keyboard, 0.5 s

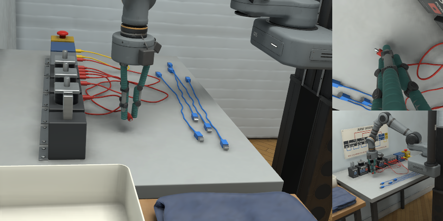R -52 445 1076, 0 100 0, -100 0 -10, 18. Base. Camera 495, 4 37 93, 99 -10 0

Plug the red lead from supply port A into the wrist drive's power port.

> a21 r38 s4 e39 x4
